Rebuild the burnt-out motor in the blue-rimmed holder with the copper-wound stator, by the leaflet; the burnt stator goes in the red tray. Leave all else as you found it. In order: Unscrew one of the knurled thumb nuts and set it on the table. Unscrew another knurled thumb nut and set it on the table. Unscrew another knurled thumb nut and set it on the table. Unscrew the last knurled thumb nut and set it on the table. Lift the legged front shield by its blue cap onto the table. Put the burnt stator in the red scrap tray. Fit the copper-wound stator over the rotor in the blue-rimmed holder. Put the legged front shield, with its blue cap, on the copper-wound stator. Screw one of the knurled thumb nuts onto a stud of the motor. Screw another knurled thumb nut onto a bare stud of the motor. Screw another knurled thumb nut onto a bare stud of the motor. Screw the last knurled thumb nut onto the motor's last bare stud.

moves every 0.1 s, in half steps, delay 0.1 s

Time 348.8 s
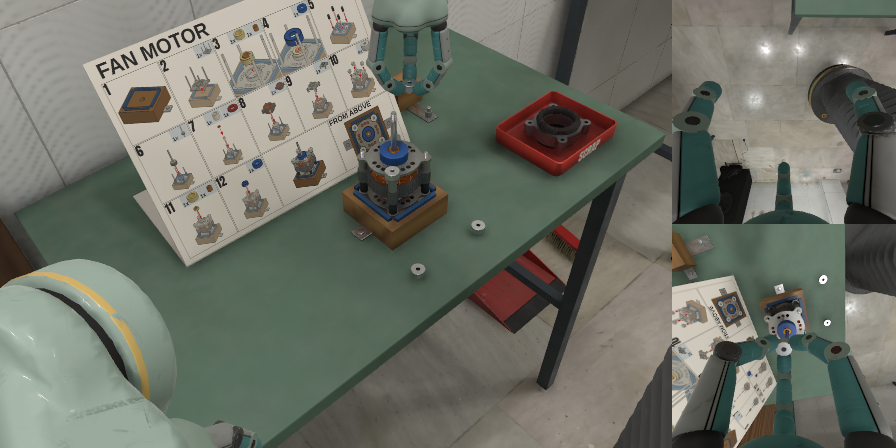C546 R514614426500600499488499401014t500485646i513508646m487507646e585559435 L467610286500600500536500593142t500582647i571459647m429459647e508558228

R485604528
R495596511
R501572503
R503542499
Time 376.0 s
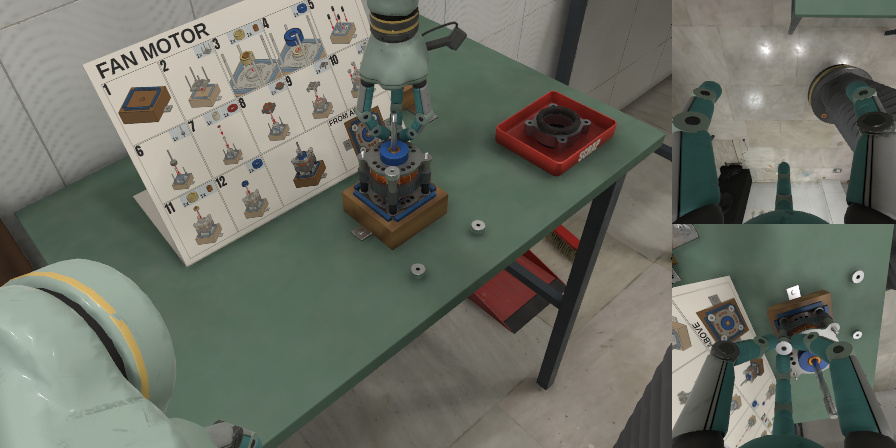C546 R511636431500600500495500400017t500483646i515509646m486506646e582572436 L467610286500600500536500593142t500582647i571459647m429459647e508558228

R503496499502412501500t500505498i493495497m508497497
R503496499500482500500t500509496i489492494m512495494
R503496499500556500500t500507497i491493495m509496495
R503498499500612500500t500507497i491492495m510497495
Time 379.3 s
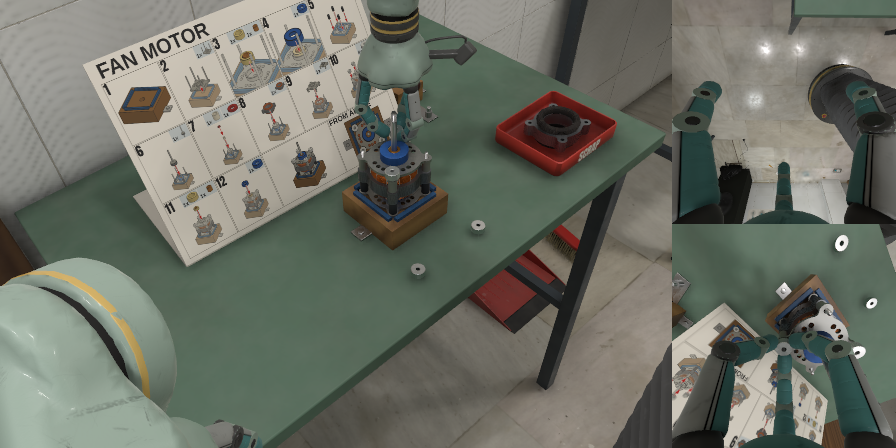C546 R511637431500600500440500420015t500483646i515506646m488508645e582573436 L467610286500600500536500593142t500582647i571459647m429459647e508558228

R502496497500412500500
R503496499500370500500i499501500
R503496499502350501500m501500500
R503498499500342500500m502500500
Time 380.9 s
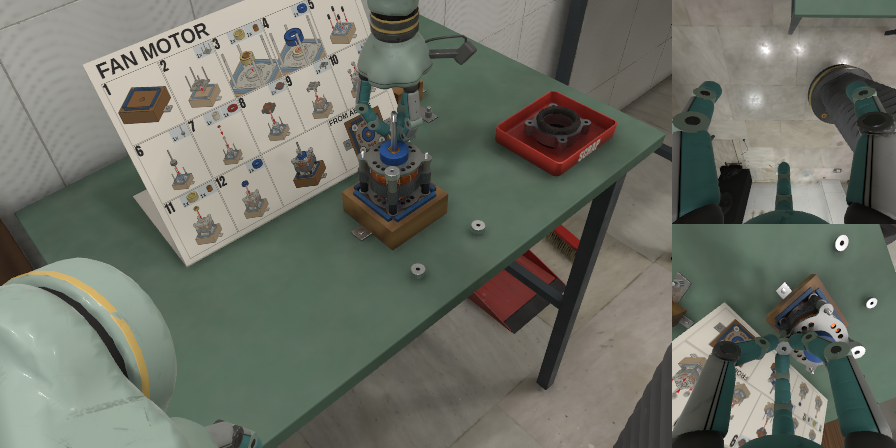C546 R511636431500600500436500423015t500483646i514507646m487505646e582573436 L467610286500600500536500593142t500582647i571459647m429459647e508558228

R502498497500414500500t500499500
R502498497500370500500
R501496498500350500500
R503496499502342501500m502500499
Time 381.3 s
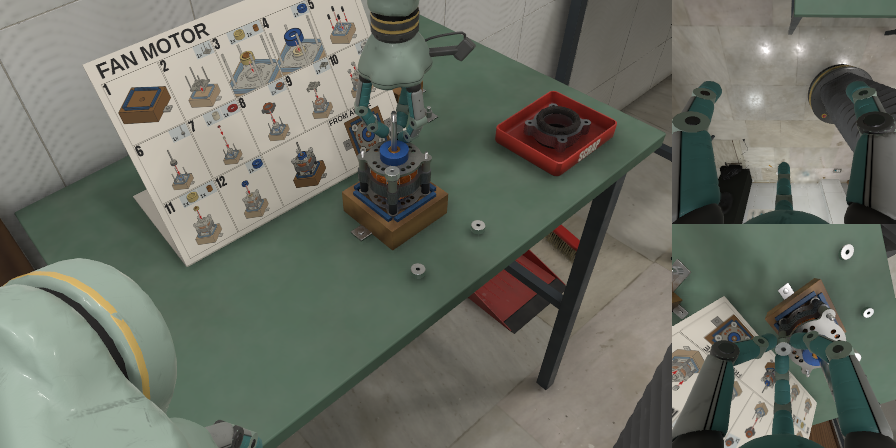C546 R511636431500600500474500403019t500482646i516508646m485506646e582572436 L467610286500600500536500593142t500582647i571459647m429459647e508558228

R503496499502348501500t500499500i497499500m505500500
R503496499500388500500i496499500
R503498499500444500500i498500500m500502500
R503498499500522500500t500503499i496497498m505499497
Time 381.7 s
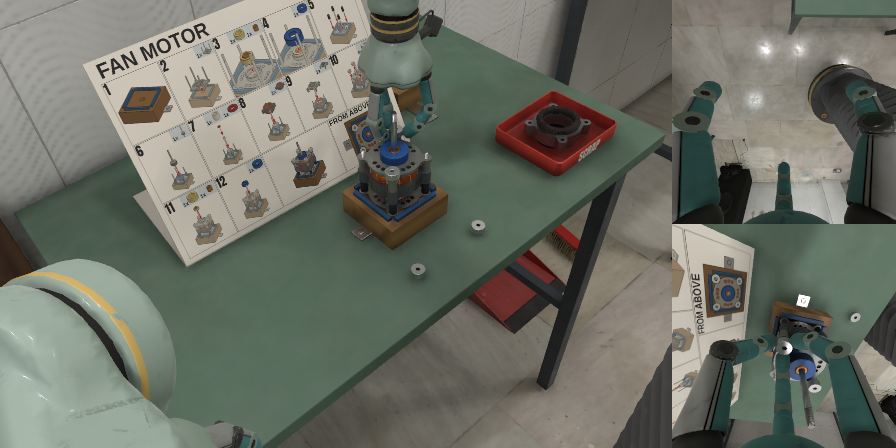C546 R511636431500600500542500409018t500481646i515509647m486506647e581570436 L467610286500600500536500593142t500582647i571459647m429459647e508558228

R503498499500588500500t500507497i492494495m510497495
R503498499500630500500t500510496i488492493m513495493
R503498499500650500500t500508497
R504496500500658500500t500507497i488495494m511494494
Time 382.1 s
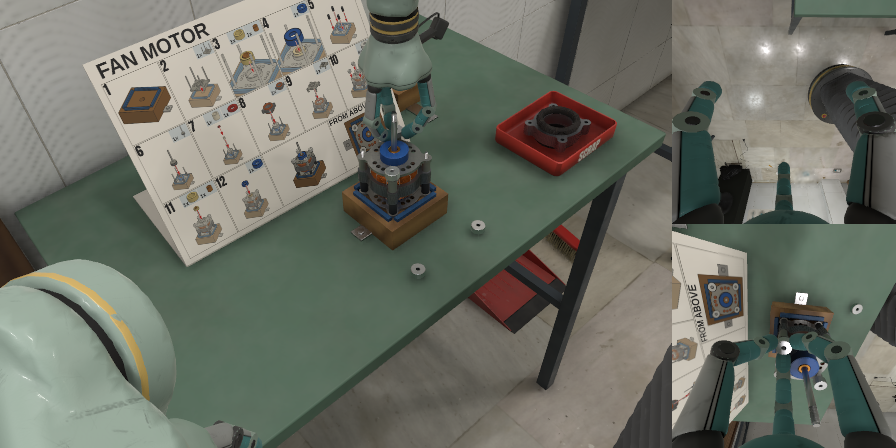C546 R511636431500600500505500400014t500484645i514507646m488506646e581572436 L467610286500600500536500593142t500582647i571459647m429459647e508558228

R504496498500652500500t500505498i491496496m508495496
R504496498500612500500t500502499i497499499m503498499
R504496498500556500500t500499500i501500500m500501500
R504496498500478500500
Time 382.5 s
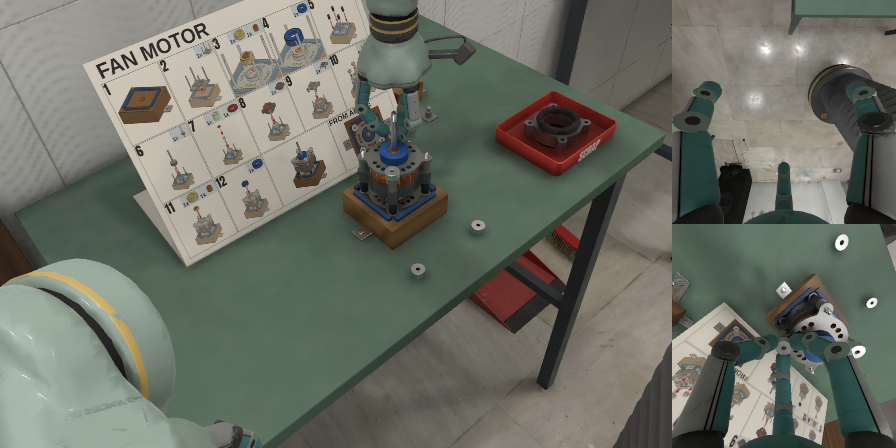C546 R511636431500600500440500420015t500484645i514507646m487506646e582573436 L467610286500600500536500593142t500582647i571459647m429459647e508558228

R502498497500412500500
R502498497500370500500m501499499
R503498499500350500500m502499499
R503496499499342502500
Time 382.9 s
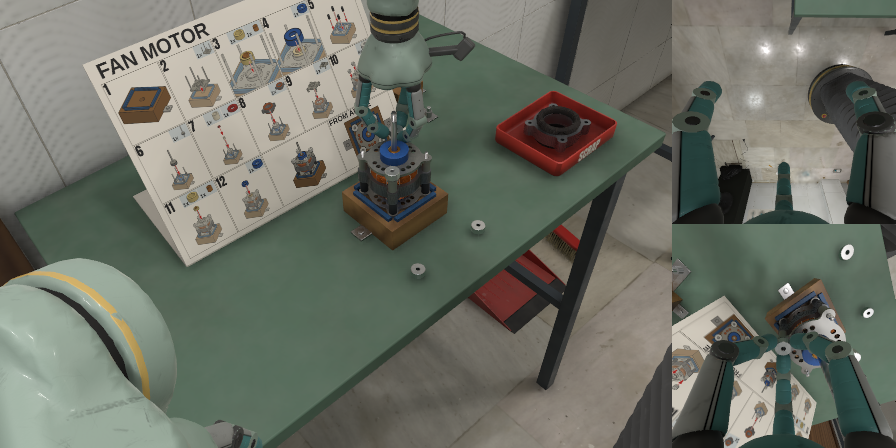C546 R511636431500600500474500403017t500482646i515508646m486507646e582572436 L467610286500600500536500593142t500582647i571459647m429459647e508558228

R503496499499348502500t500500501i499500499m502500499
R503498499500388500500t500503499i494497497m507498497
R503498499502444501500t500507497i490494495m511495495
R503498499502522501500t500508496i489492494m512494494
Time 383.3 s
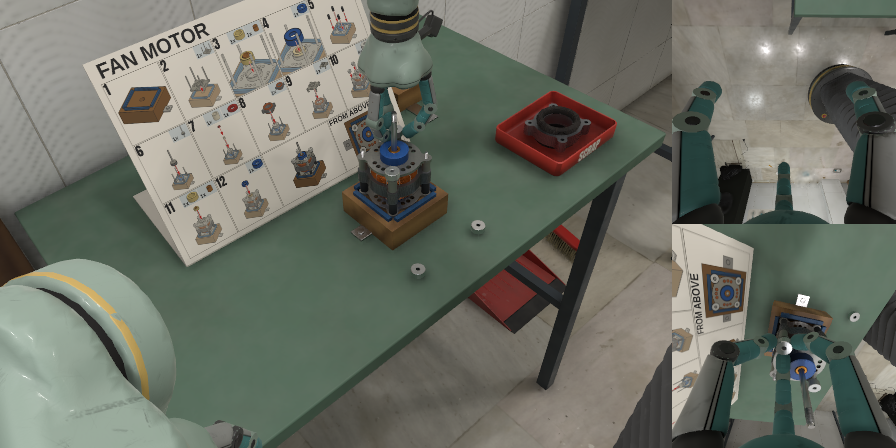C546 R511636431500600499543499410017t500483646i514509646m487507646e582571436 L467610286500600500536500593142t500582647i571459647m429459647e508558228

R503498499500588500500t500506497i491492495m510497495
R503496499500632500500t500507497i490492495m511496495e490506496
R502496501500650500500
R503496499500656500500
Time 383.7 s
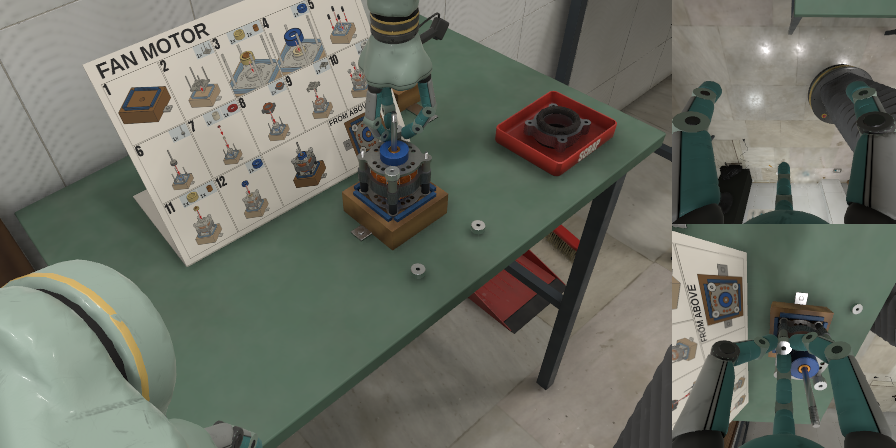C546 R511636431500600500515500401014t500484645i514508646m489507645e582571436 L467610286500600500536500593142t500582647i571459647m429459647e508558228

R504498500500652500500t500505498i492495496m507495496
R506498499500612500500t500502499i497499498m502498498
R506498499500556500500t500499500i500501500m499500500
R504498498500478500500i500501500
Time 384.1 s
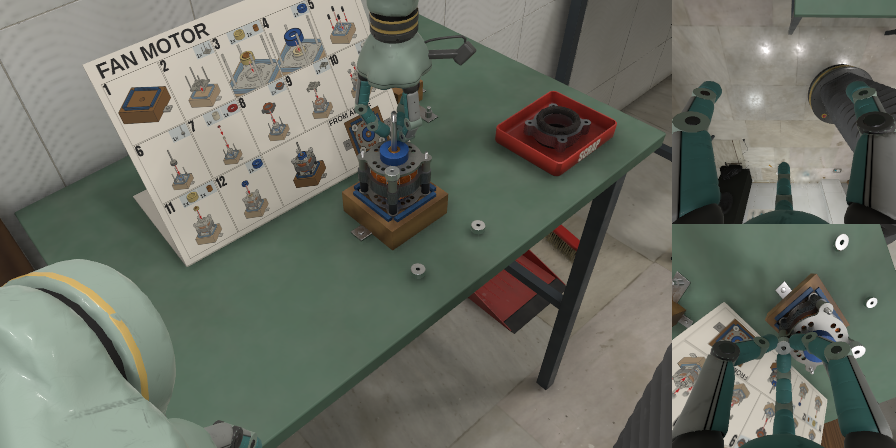C546 R511636431500600500440500420015t500483646i514507646m488507646e582573436 L467610286500600500536500593142t500582647i571459647m429459647e508558228

R501498498500414500500
R501498498500370500500m502499499
R503496499500350500500t500501500
R503496499500342500500
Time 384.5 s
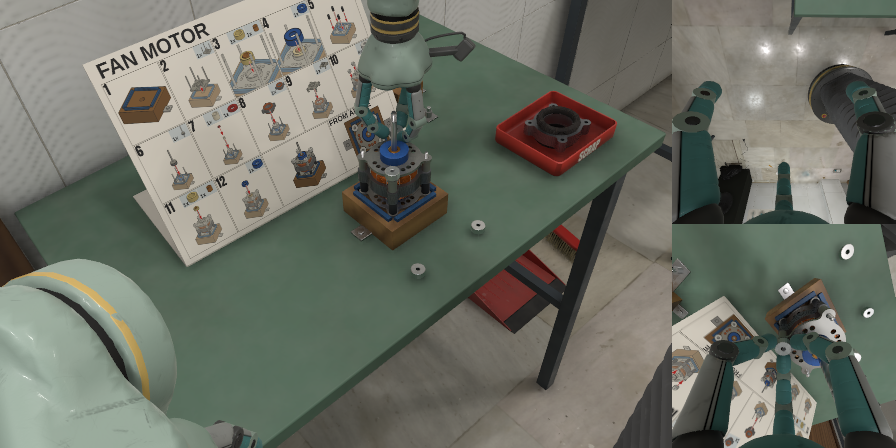C546 R511636431500600500464500407017t500482646i514509646m487507646e582572436 L467610286500600500536500593142t500582647i571459647m429459647e508558228

R503496499500348500500t500499500m501500500
R503496499502388501500t500503499i494497498m506497498
R503496499502444501500t500507497i490493495m510494495
R503498499500522500500t500508497i489492494m511494494
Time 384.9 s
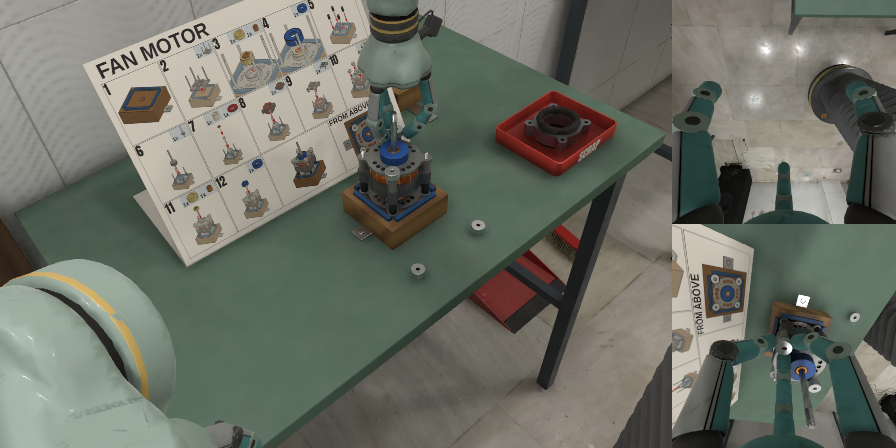C546 R511636431500600500542500409017t500482646i514510646m487507646e581570436 L467610286500600500536500593142t500582647i571459647m429459647e508558228

R503498499500588500500t500504498i493494496m507498496
R503498499500632500500
R503498499500650500500
R503498499500650500500t500505498i491495495m507495496
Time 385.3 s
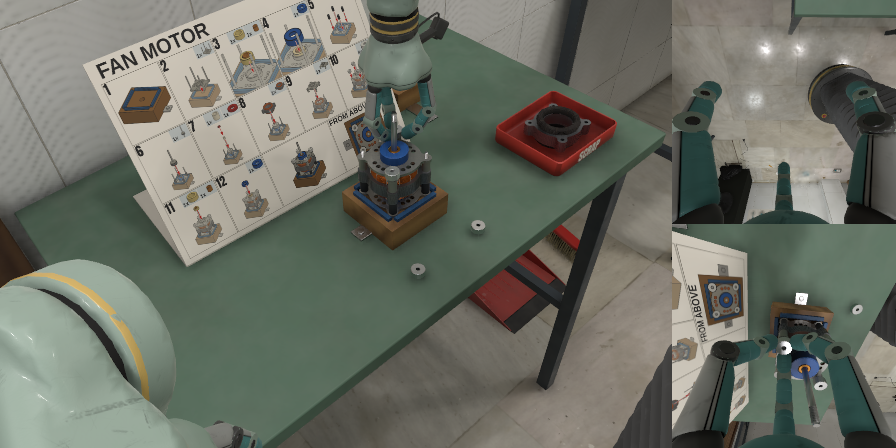C546 R511636431500600500505500400015t500483645i514508646m489507645e581571436 L467610286500600500536500593142t500582647i571459647m429459647e508558228

R503496499500638500500t500506498i490495495m508494496
R503496499500598500500t500507497i489495494m509493495
R503496499500556500500
hold
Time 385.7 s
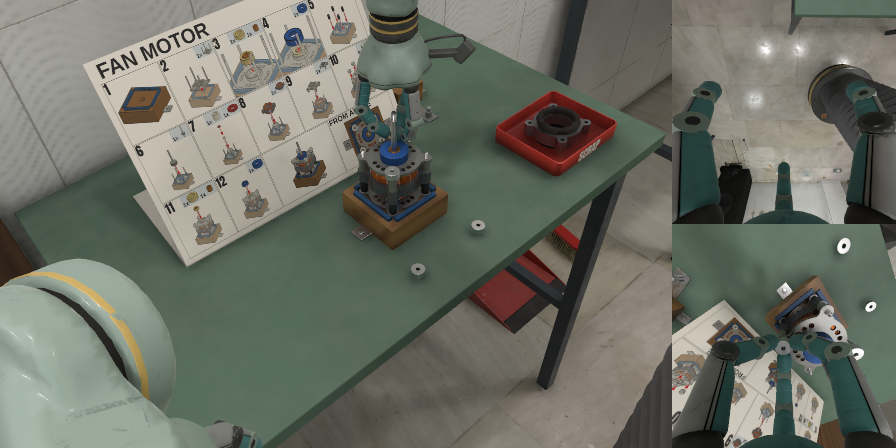C546 R511636431500600500440500420014t500483645i514507646m489507645e581573436 L467610286500600500536500593142t500582647i571459647m429459647e508558228

Ri488497495
hold
Ri487499495m508492495
Rt500505498i491498496m506493496
Rt500502500i497500499m502498499
R504498498500494500500t500499500i501500500m500501500
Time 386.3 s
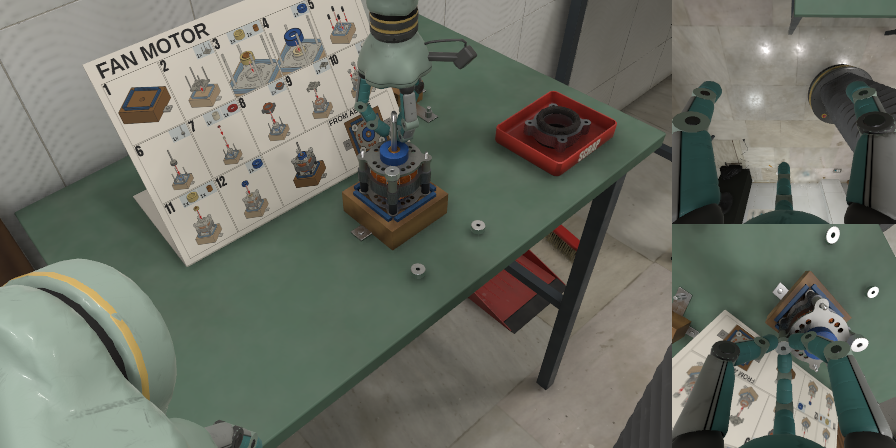C546 R511636431500600500436500423015t500483646i514506646m488508646e581573436 L467610286500600500536500593142t500582647i571459647m429459647e508558228

R504498498500458500500m500500499
R504498498500418500500m500499500
R503498499502380501500
R503496499501358503500t500501500
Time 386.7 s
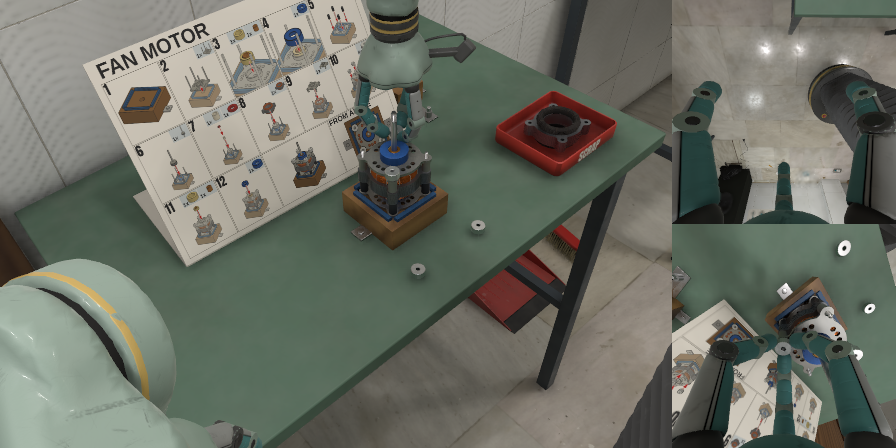C546 R511636431500600500458500409018t500482646i515507646m487508646e581573436 L467610286500600500536500593142t500582647i571459647m429459647e508558228

R501496498499346502500i499499499m502500499
R503498499500350500500t500502501i500502500m500501500
R503498499500390500500t500503501
R503498499500444500500t500501499i497499499m502498499
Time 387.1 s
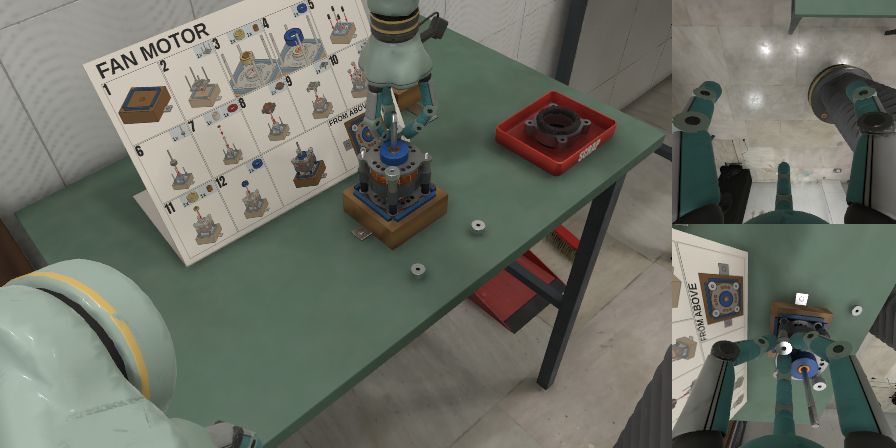C546 R511636431500600500536500407018t500483647i516509646m487508646e582571436 L467610286500600500536500593142t500582647i571459647m429459647e508558228

R504498498500522500500t500504497i492495496m508496496
R504498498500586500500t500507496i488492494m513496494
R504496498500630500500t500504498i492495497m509498497
R503496499500650500500
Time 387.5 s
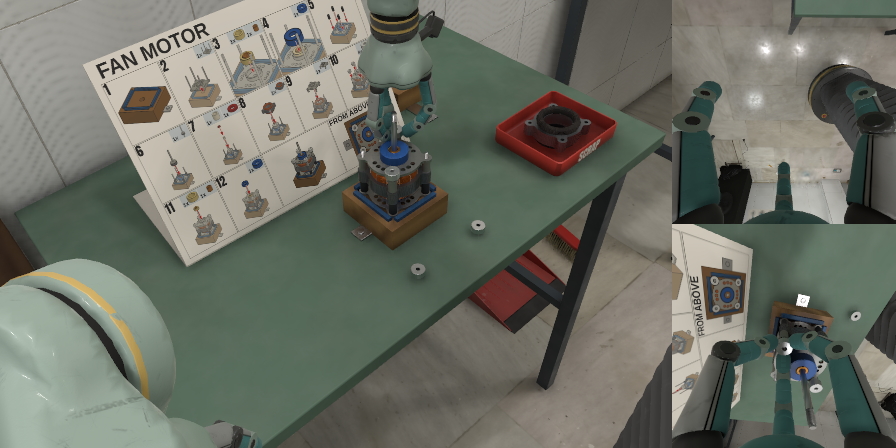C546 R511636431500600500516500401015t500484646i515506646m488507646e582571436 L467610286500600500536500593142t500582647i571459647m429459647e508558228

R503496499500658500500t500505498i491497496m509497496e492512497
R504498498500652500500t500505498i493497496m507497496
R504498498500612500500t500502499i497499499m502499499
R502496497500556500500t500499500i501501500m499500500
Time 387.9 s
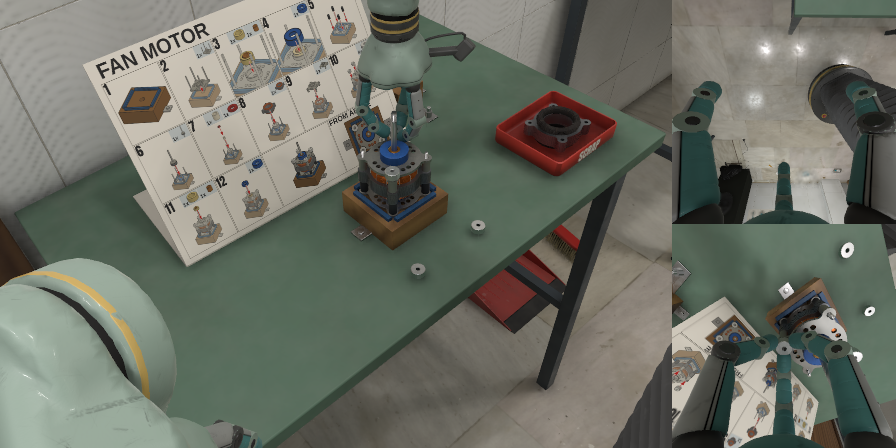C546 R511636431500600500440500420015t500483646i515506646m487507646e582573436 L467610286500600500536500593142t500582647i571459647m429459647e508558228

R502496497500478500500
R501498498500414500500i500501500
R501498498500370500500
R501498498500350500500
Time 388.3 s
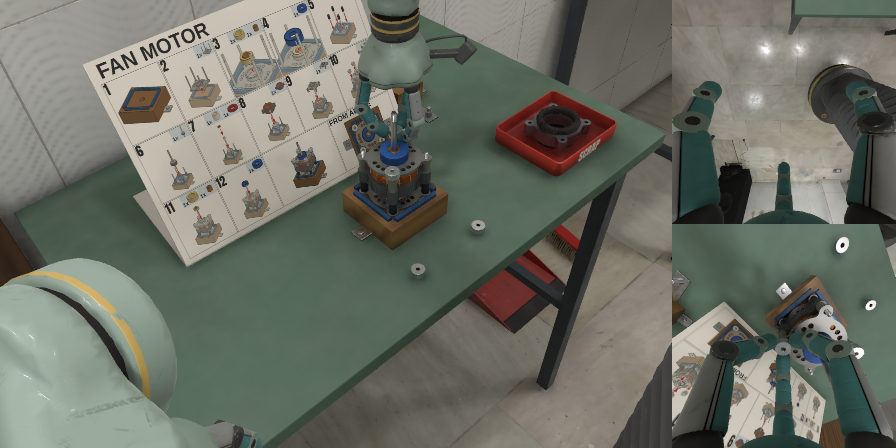C546 R511636431500600500464500407018t500482646i516507646m486507646e582572436 L467610286500600500536500593142t500582647i571459647m429459647e508558228

R503496499500342500500
R503496499500348500500t500503501i500502501m500501501
R503496499501388503500t500501500i498500499m503500499
R503498499499444502500t500504498i493497497m507497497
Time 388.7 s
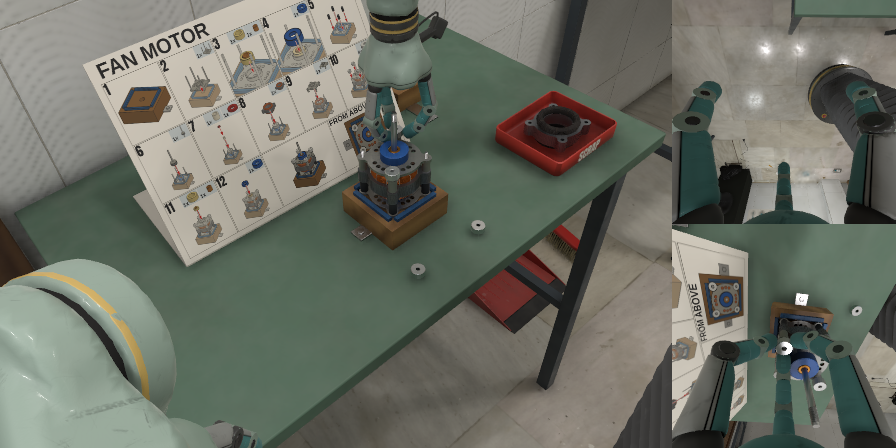C546 R511636431500600500536500407018t500483647i516508647m486507647e581571436 L467610286500600500536500593142t500582647i571459647m429459647e508558228

R504498498500522500500t500507496i488494494m512494494
R503498499500588500500i488493494m512495494
R503496499500630500500t500505497i491495495m509497495
R503496499500650500500t500503499i493496497m507498497
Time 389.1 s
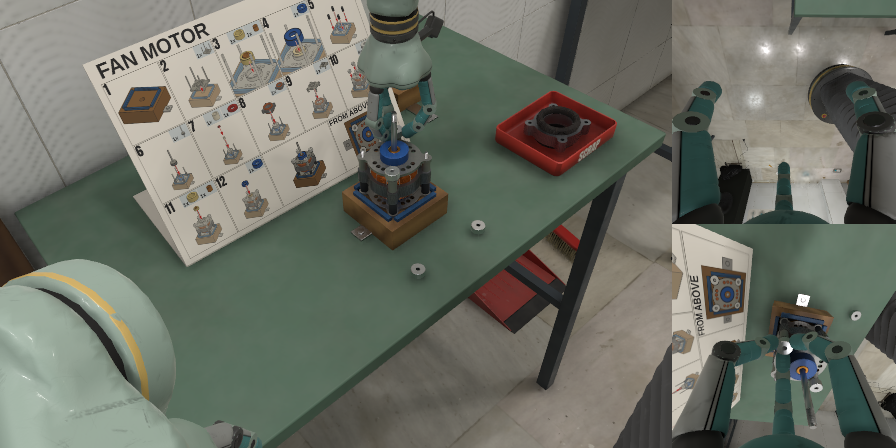C546 R511636431500600500525500403014t500484645i514508646m488505646e581571436 L467610286500600500536500593142t500582647i571459647m429459647e508558228

R503496499500656500500t500504498i491496496m508497496
R504496498500652500500i493497497m506497497
R504496498500612500500t500502499i497499499m502499499
R504496498500556500500t500499500i500501500m499500500
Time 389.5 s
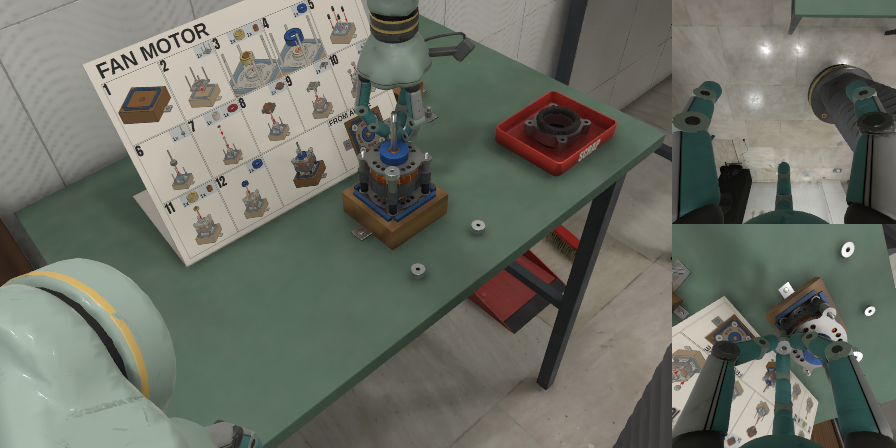C546 R511636431500600500446500416015t500484645i514507646m488505646e582573436 L467610286500600500536500593142t500582647i571459647m429459647e508558228

R504496498500478500500i500501500
R502498497500414500500
R502498497500370500500t500501500
R501498498500350500500m502500499
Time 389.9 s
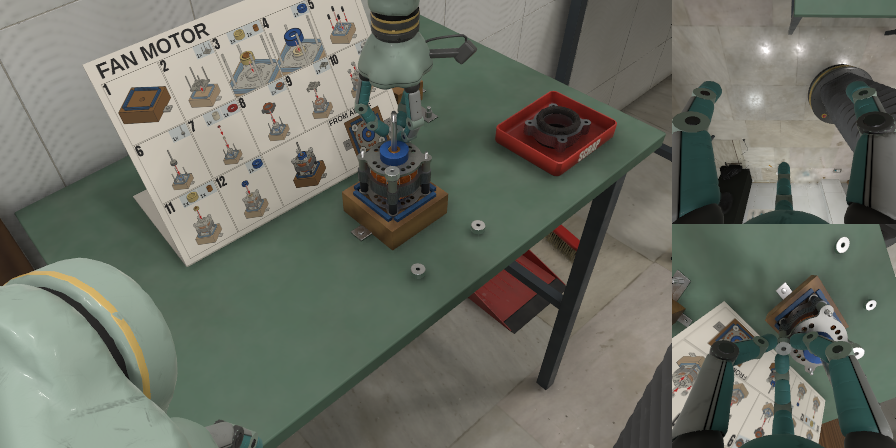C546 R511636431500600500455500411017t500483646i515508646m485505646e582573436 L467610286500600500536500593142t500582647i571459647m429459647e508558228

R503498499500342500500m503500499
R503496499502348501500t500501500i499499500m502502500
R503496499500388500500t500503499i494497498m506499498
R503496499500444500500t500506497i490494495m511496495
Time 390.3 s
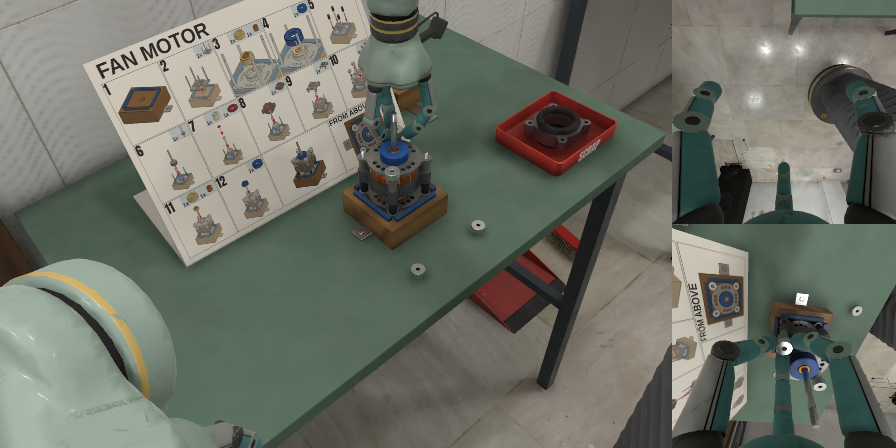C546 R511636431500600500543500410017t500483646i514509646m486506646e581571436 L467610286500600500536500593142t500582647i571459647m429459647e508558228

R503498499500522500500t500508497i489492494m512494494e492500495
R503498499500588500500t500506497i491492495m511497495
R503498499500630500500t500507497i490492494m511496494
R503498499500650500500t500504498i493496496m507497496
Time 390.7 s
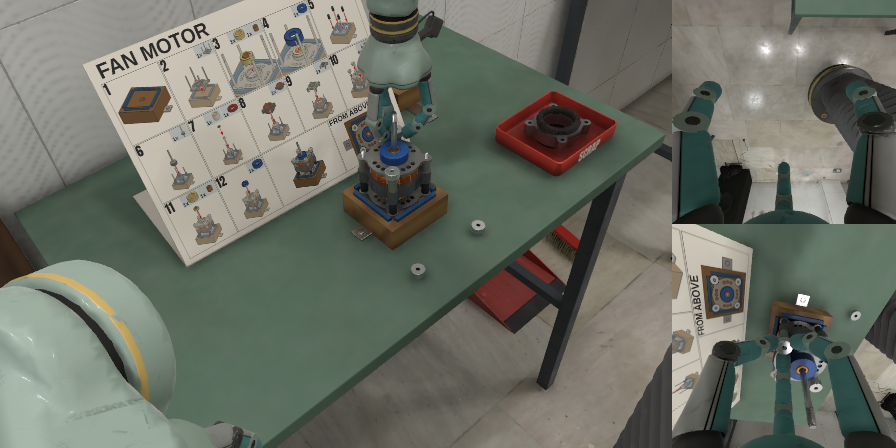C546 R511636431500600500525500403014t500484645i514508646m488506646e581570436 L467610286500600500536500593142t500582647i571459647m429459647e508558228

R504496500500658500500i491496495m507496496
R506496499500652500500i493497496m506496497
R504496498500612500500t500502499i497499499m502499499
R504496498500556500500t500499500i501500500m500501500
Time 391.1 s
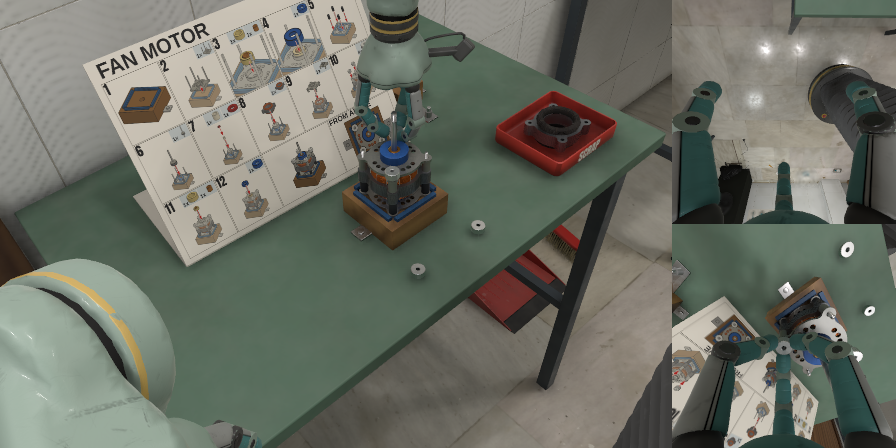C546 R511636431500600500446500416015t500484645i514508646m487506646e582572436 L467610286500600500536500593142t500582647i571459647m429459647e508558228

R504496498500478500500
R502498497500414500500
R502498497500370500500
R502498497500350500500m502499499
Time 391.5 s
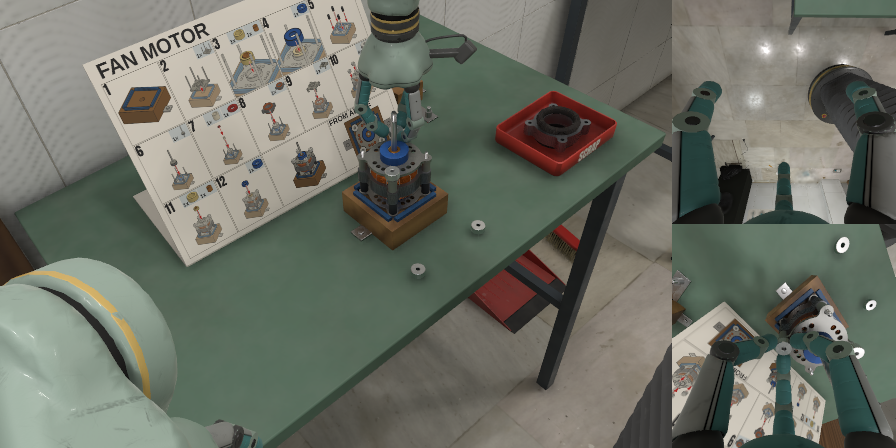C546 R511636431500600500455500411018t500483646i515508646m486508646e582573436 L467610286500600500536500593142t500582647i571459647m429459647e508558228

R503496499502342501500t500501500
R503498499500348500500t500498501i497499501m499501501
R503496499500388500500
R503498499500444500500t500501500i498499499m502500499
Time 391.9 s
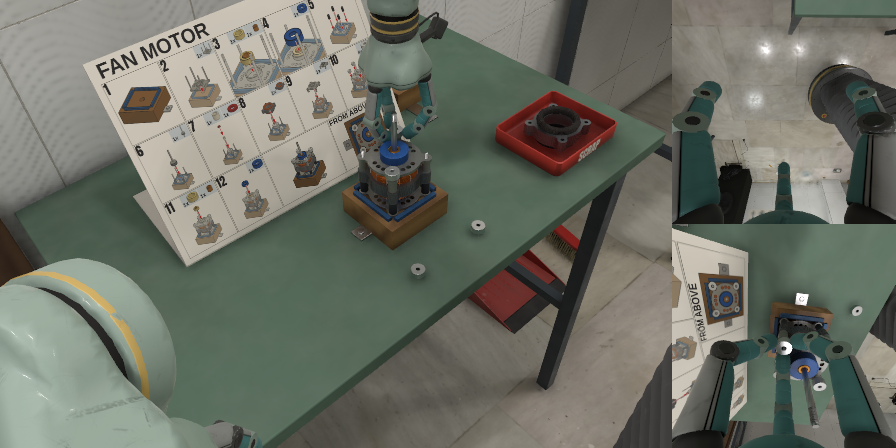C546 R511636431500600500536500407018t500482646i515509647m486507646e581571436 L467610286500600500536500593142t500582647i571459647m429459647e508558228

R503498499500522500500t500506498i494496496m508498497
R503498499500586500500t500509496i490493493m512496494
R503498499500630500500t500508496i489492493m511495494
R503498499500650500500i490493494
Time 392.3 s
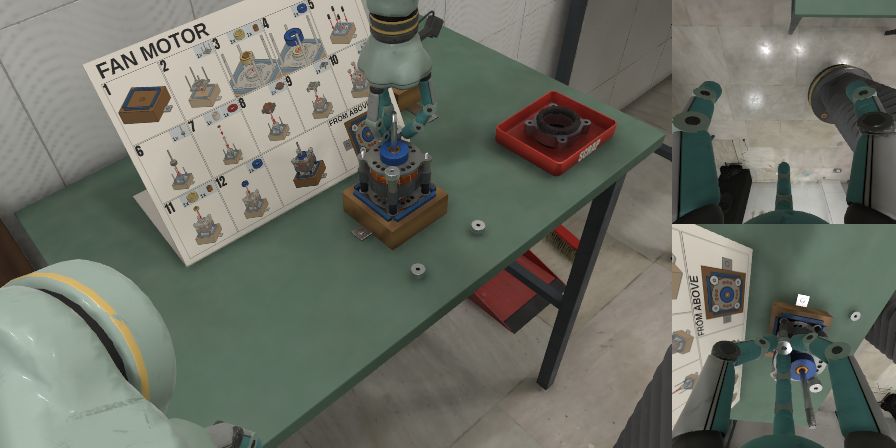C546 R511636431500600500526500403014t500484645i514508646m488506645e581571436 L467610286500600500536500593142t500582647i571459647m429459647e508558228

R503496499500658500500i490495495
R503496499500652500500t500505498i492496496m507495496e492512497
R504496498500612500500t500502499i497499499m502498499
R504496498500556500500t500499500i501500500m500501500
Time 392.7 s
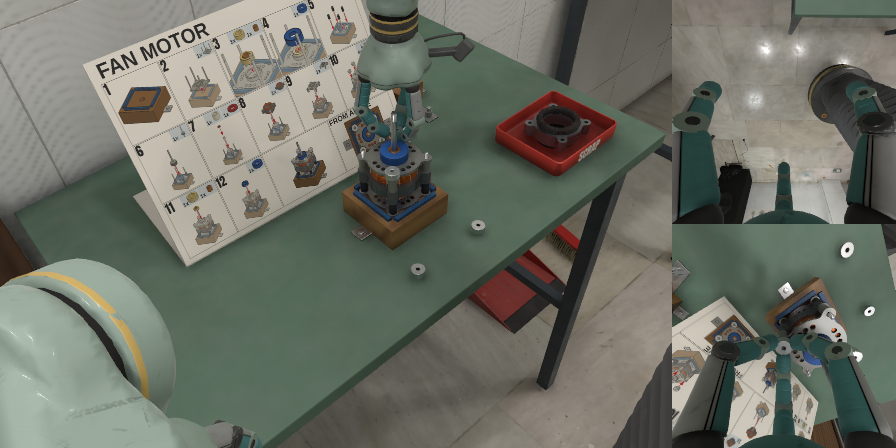C546 R511637431500600500446500416014t500484645i514508646m488506645e582573436 L467610286500600500536500593142t500582647i571459647m429459647e508558228

R504496498500478500500
R502498497500414500500i499502500m501499499
R501498498500370500500t500501500
R501498498502350501500
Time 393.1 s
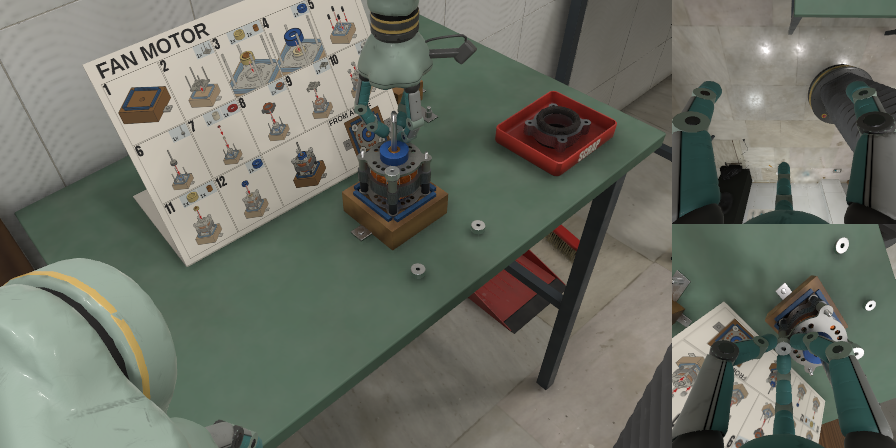C546 R511636431500600500464500407017t500482646i515509646m486507645e581572436 L467610286500600500536500593142t500582647i571459647m429459647e508558228

R503496499502342501500
R504496498500348500500t500500501m500501500
R503496499500390500500t500503499i494496497m505499498
R503498499500444500500t500507497i490493495m509496496
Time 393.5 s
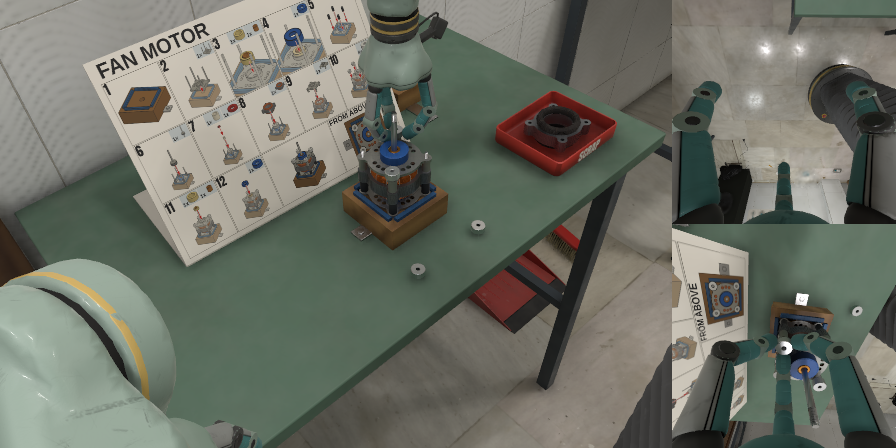C546 R511636431500600500536500407018t500482646i514509646m486507645e581570436 L467610286500600500536500593142t500582647i571459647m429459647e508558228

R503498499500522500500t500509496i489492494m511495495
R503498499500586500500t500508496m510497496
R503498499500630500500t500506497i492493495m507498497
R503498499500650500500t500504498i493494496m505498498
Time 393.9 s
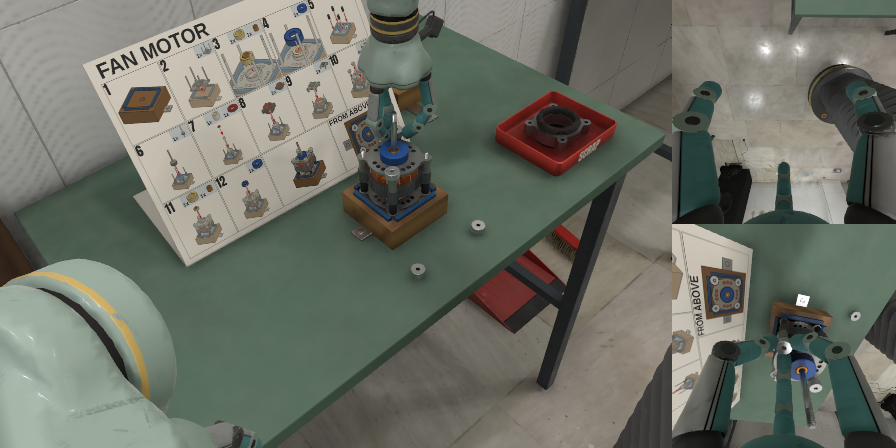C546 R511636431500600500526500403014t500484646i514508646m489507645e581570436 L467610286500600500536500593142t500582647i571459647m429459647e508558228

R503498499500650500500t500505497i491495495m505496497
R503496499500638500500t500507497i490495495m506494496
R503498499500600500500i488495494m507493495
hold
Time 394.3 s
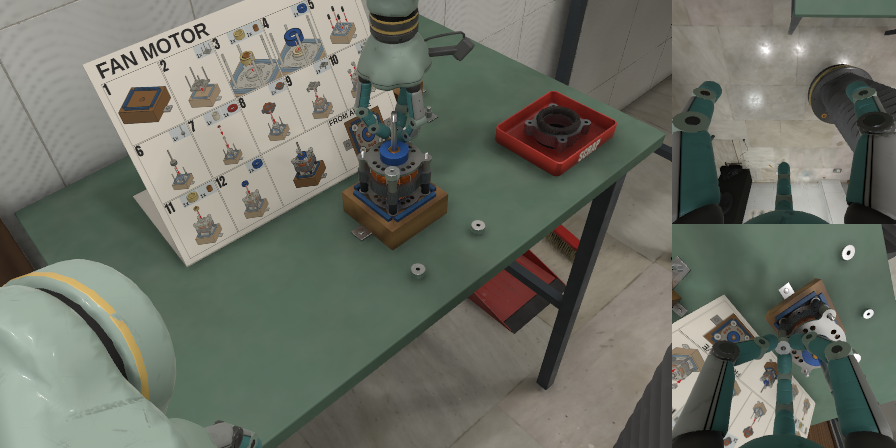C546 R511637431500600500444500417014t500483646i514507645m489507645e581573436 L467610286500600500536500593142t500582647i571459647m429459647e508558228

Rt500506497i491496496m506495497
Rt500505498i491498497m504495498
Rt500506498i490498496m506494497
Rt500507497i488498495m507493495
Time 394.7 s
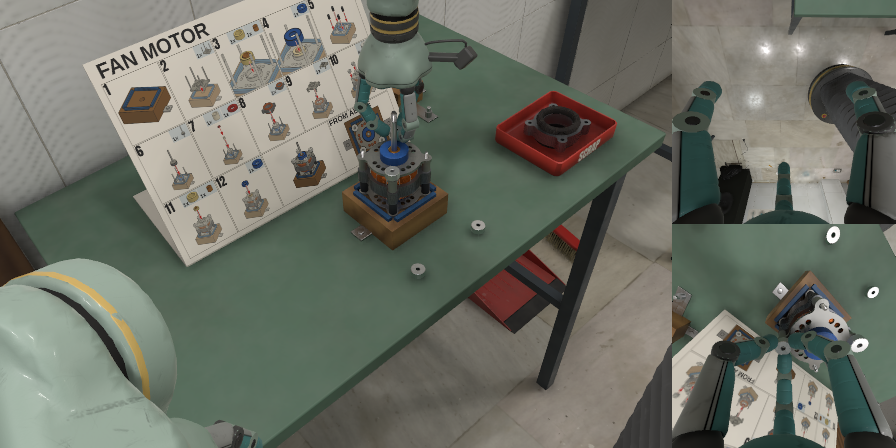C546 R511636431500600500436500423015t500484646i514506646m488508645e582573436 L467610286500600500536500593142t500582647i571459647m429459647e508558228

Rt500506497i491498496m506494496
Rt500502499i497499499m502498499
R504498498500494500500t500499500i501500500m499500500
R504498498500464500500
R504498498500428500500
R503500499502400501500
R503500499502384501500m501500500
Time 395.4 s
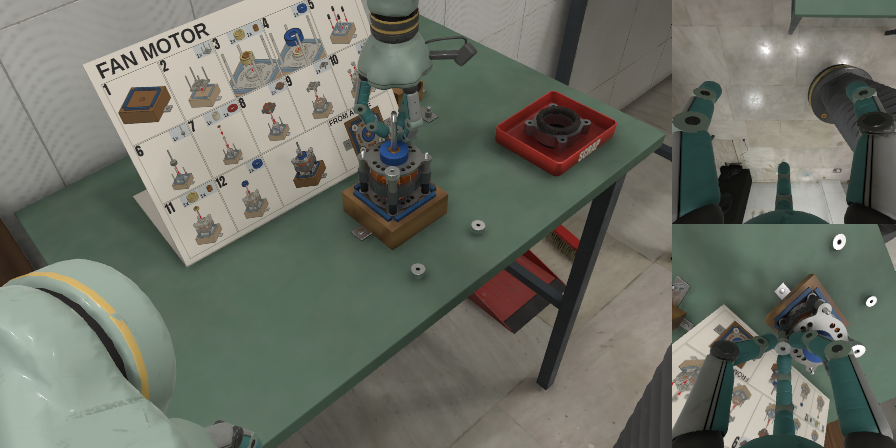C546 R511636431500600500449500414017t500482646i516506646m487508645e582573436 L467610286500600500536500593142t500582647i571459647m429459647e508558228

R501498498500380500500
R501498498500384500500t500499500i499502500m500501500
R503498499500416500500t500505498i492498497m506497497
R503498499499458502500t500510496i486493493m512493493
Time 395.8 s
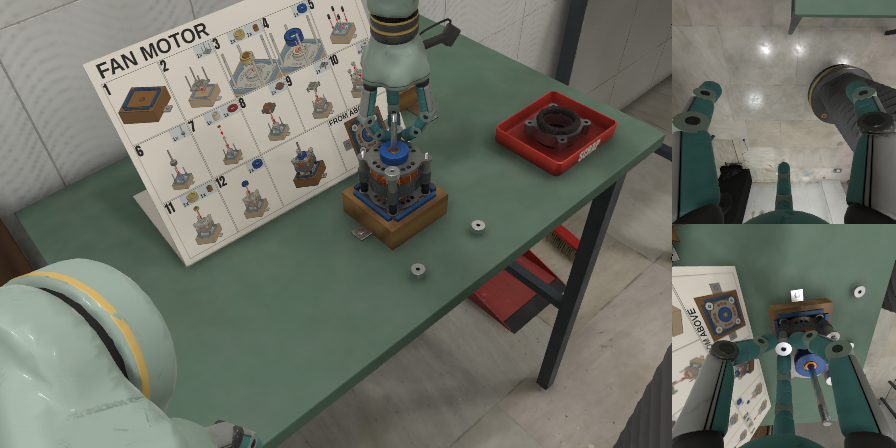C546 R511637431500600500510500400018t500482646i516507646m486508646e581571436 L467610286500600500536500593142t500582647i571459647m429459647e508558228

R503496499500526500500t500511495i485491492m512492493
R503496499500584500500t500507496i490493494m509495495e493502496
R502496501500624500500t500507497
R503496499500634500500t500505498i493495496m506496497
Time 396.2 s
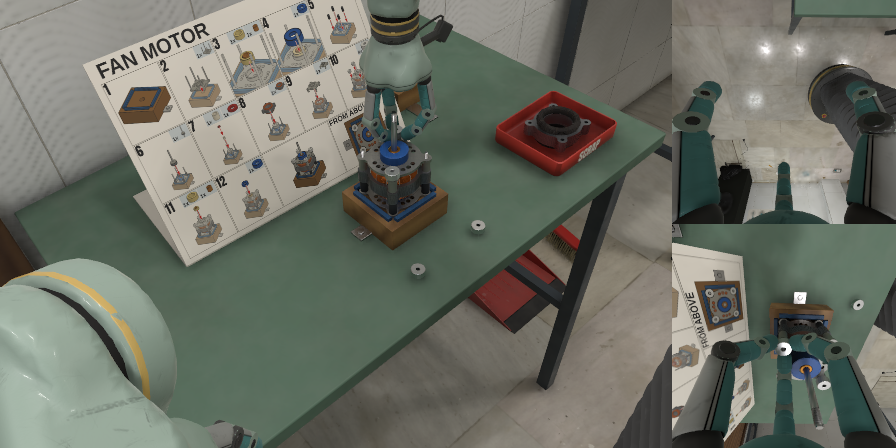C546 R511637431500600500511500401014t500484645i513508646m489507645e581571436 L467610286500600500536500593142t500582647i571459647m429459647e508558228

R503496499500602500500t500502499i497499499m502498499
R503496499500552500500t500500499i499501500m499500500
R503496499500480500500t500501500
R503498499500418500500t500501500
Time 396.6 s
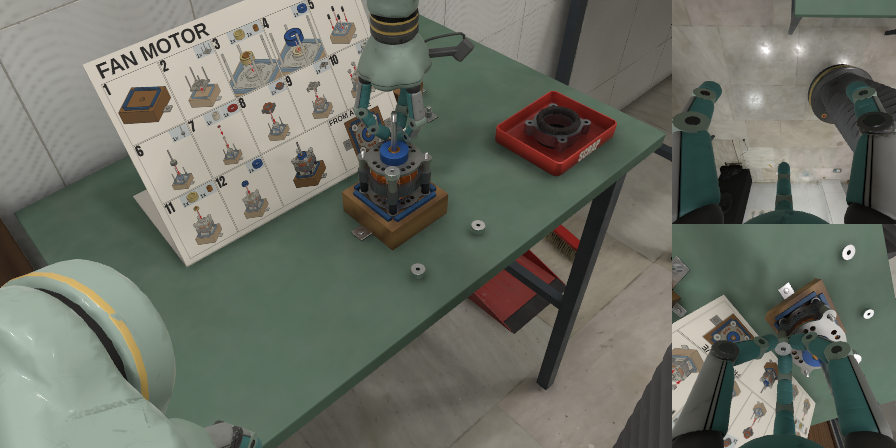C546 R511637431500600500454500411016t500483645i514508646m488508645e582572436 L467610286500600500536500593142t500582647i571459647m429459647e508558228

R501498498500376500500
R501498498502366501500t500499501i500498500m499500501
R501498498502398501500t500504498i495495497m504497498
R503498499500448500500t500509496i489491494m510494495
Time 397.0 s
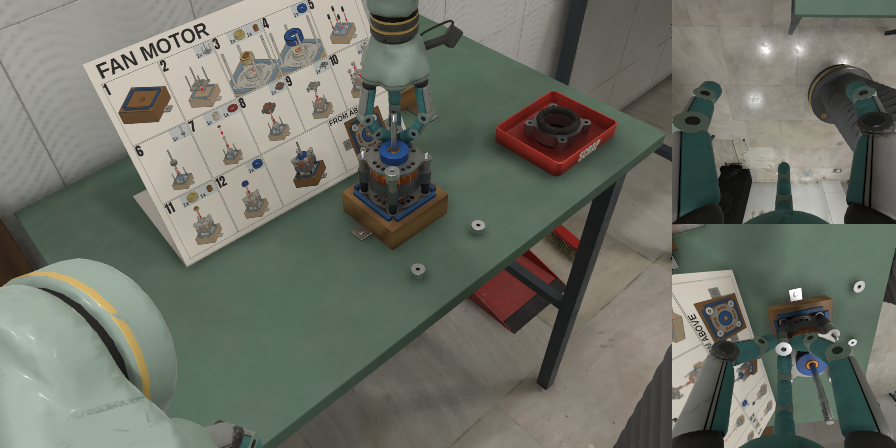C546 R511637431500600500513500401018t500482646i514510646m487508645e581571436 L467610286500600500536500593142t500582647i571459647m429459647e508558228

R503498499500520500500t500513494i483488490m515491491
R503496499500582500500t500507497i489492494m509496496
R503496499500624500500
R503496499500636500500t500505498i492494496m506497497
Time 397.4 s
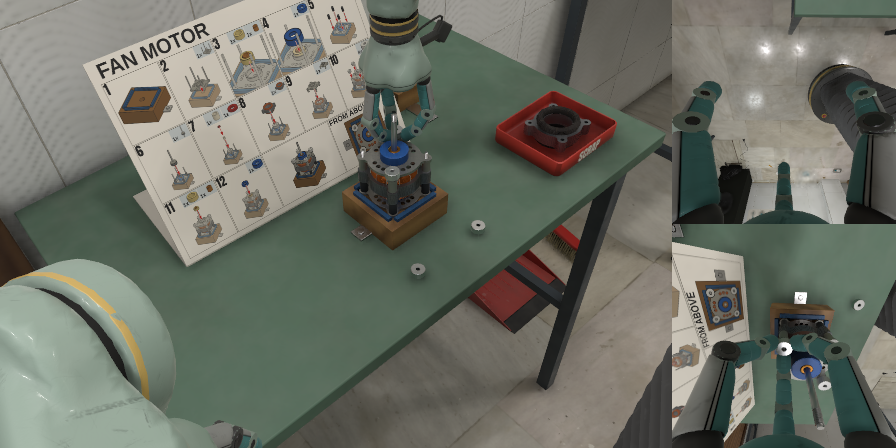C546 R511637431500600500503500400014t500484645i513509646m488507645e581571436 L467610286500600500536500593142t500582647i571459647m429459647e508558228

R503496499500602500500t500502499i497498499m502499499
R504496498500552500500t500500499i500501500m500500499
R504496498500478500500
R504498498500418500500t500501500m501500500
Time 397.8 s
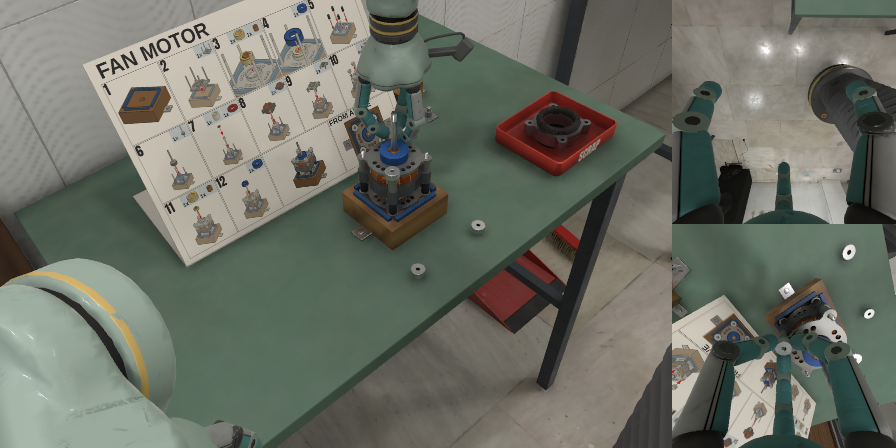C546 R511637431500600500454500411016t500483646i514509647m487507645e581572436 L467610286500600500536500593142t500582647i571459647m429459647e508558228

R504498498500376500500i499499500m501499500
R504498498500366500500t500499501i499497500m500501501
R501496498499398502500t500503499i494494497m506498498
R501496498499448502500t500508496i488492493m511494494
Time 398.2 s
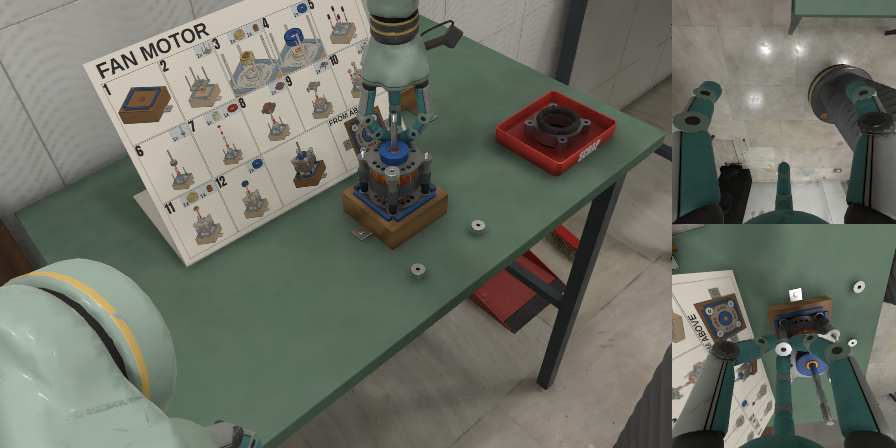C546 R511637431500600500505500400017t500482646i513510647m486507646e581571436 L467610286500600500536500593142t500582647i571459647m429459647e508558228

R500496500500522500500t500511495i486491492m512493493
R502496501500582500500t500508496i490493494m508495495
R503496499500624500500
R503496499502634501500t500508496i488492493m508493495
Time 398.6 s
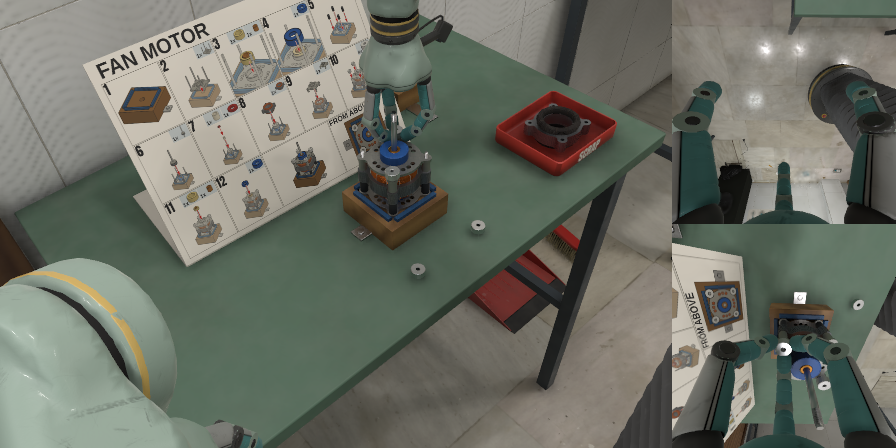C546 R511637431500600499511499401014t500484645i512508646m489507645e581571436 L467610286500600500536500593142t500582647i571459647m429459647e508558228

R503496499502602501500i489493493m507493495
R503496499500560500500t500509495i487492492m509492494
Rt500508496i489493493m507493495
Rt500507497i490494495m506494496
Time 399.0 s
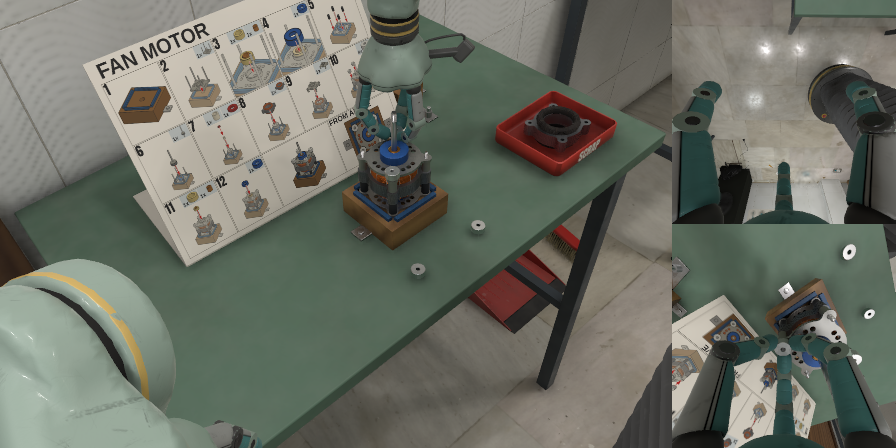C546 R511637431500600500452500412014t500484645i512508646m488507645e582573436 L467610286500600500536500593142t500582647i571459647m429459647e508558228

hold
Rt500508496i489494494m507493495
Rt500507497i491495495m506494496
Rt500502499i497498499m502498499
